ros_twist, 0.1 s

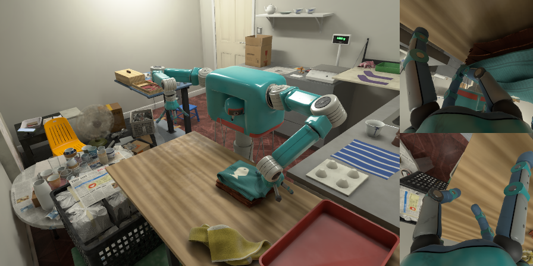R 334 -241 146, 0 -1 -100, 26 97 -1, 30, tips 0 -22 124, 90 0 114, 0 21 123, -96 0 109. L 286 440 57, -58 -28 -77, 80 2 -61, 0, tips 0 -4 120, 77 0 121, 0 -10 126, -83 0 119. Base. Camera 1027 943 760, -53 -71 -46, -78 62 -7

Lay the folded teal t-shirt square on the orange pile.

right_twist: {linear: {x: 0.000, y: 0.000, z: 0.000}, angular: {x: 0.00, y: 0.00, z: 0.00}}
right_gripper: {position: 0.030}
right_thumb: {thumb_x: 0.000, thumb_y: 0.000, thumb_z: 0.000}
right_index: {index_x: 0.000, index_y: 0.000, index_z: 0.000}
right_middle: {middle_x: 0.000, middle_y: 0.000, middle_z: 0.000}
right_ring: {ring_x: 0.000, ring_y: 0.000, ring_z: 0.000}
left_twist: {linear: {x: 0.001, y: 0.003, z: 0.007}, angular: {x: -0.01, y: -0.04, z: 0.00}}
left_gripper: {position: 0.010}
left_thumb: {thumb_x: 0.000, thumb_y: 0.114, thumb_z: 0.028}
left_index: {index_x: 0.042, index_y: 0.000, index_z: -0.036}
left_middle: {middle_x: 0.000, middle_y: -0.143, middle_z: 0.058}
left_ring: {ring_x: -0.027, ring_y: 0.000, ring_z: -0.022}
cmd_vel: {linear: {x: 0.000, y: 0.000}, angular: {z: 0.00}}
